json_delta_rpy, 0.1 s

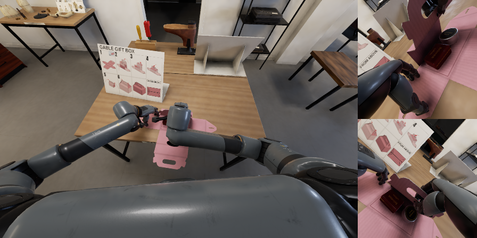R 448 -26 113, 5 -2 -100, 98 -17 6, 0, tips 18 54 119, 25 66 124, 6 67 123, -14 66 120. L 508 131 17, 1 0 -100, -77 63 -1, 68, tips 16 -4 123, 27 -87 125, 6 -90 124, -16 -90 121. Base. Head -4 58. Camera 116 -5 629, 53 -4 -85, -7 -100 0

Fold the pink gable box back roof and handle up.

{"right": {"position": {"x": 14.8, "y": -3.2, "z": 7.0}, "rotation": {"roll": 0.1, "pitch": 1.0, "yaw": -0.1}, "thumb": {"thumb_x": -0.5, "thumb_y": -3.1, "thumb_z": 1.1}, "index": {"index_x": 0.0, "index_y": 3.2, "index_z": 0.6}, "middle": {"middle_x": 0.0, "middle_y": 1.1, "middle_z": 0.2}, "ring": {"ring_x": 0.0, "ring_y": 1.2, "ring_z": 0.2}}, "left": {"grip": 0.72}}
